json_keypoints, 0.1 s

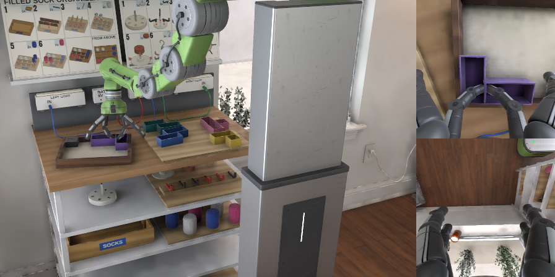R 536 -615 1047, 0 0 -100, 0 100 0, 126, tips 18 -74 147, 18 74 147, -18 74 147, -18 -74 147. L 553 342 880, -19 7 -98, 27 96 1, 126, tips 18 98 131, 18 -104 128, -18 -8 146, -18 7 146. Base. Camera -1079 690 1591, 84 -37 -40, -40 -91 1
{"right": {"points": [536.5, -615.5, 1167.3, 536.3, -688.3, 1047.1, 536.3, -542.2, 1047.4], "thumb": [18.4, -73.8, 146.7], "index": [18.4, 73.6, 146.7], "middle": [-18.4, 73.6, 146.7], "ring": [-18.4, -73.6, 146.7]}, "left": {"points": [575.4, 333.6, 997.8, 572.5, 412.0, 881.2, 532.7, 271.4, 879.3], "thumb": [18.4, 98.3, 130.7], "index": [18.4, -103.6, 127.9], "middle": [-18.4, -7.6, 145.8], "ring": [-18.4, 6.9, 145.7]}, "base": [0.0, 0.0, 0.000]}

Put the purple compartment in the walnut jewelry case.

{"right": {"points": [536.8, -615.5, 1167.2, 536.4, -688.2, 1047.0, 536.4, -542.2, 1047.4]}, "left": {"points": [575.4, 333.6, 997.5, 572.6, 411.9, 880.9, 532.8, 271.4, 879.0], "thumb": [18.4, 98.4, 130.7], "index": [18.4, -103.8, 127.7], "middle": [-18.4, -3.7, 141.3], "ring": [-18.4, 3.0, 141.2]}, "base": [0.2, -0.1, 0.000]}
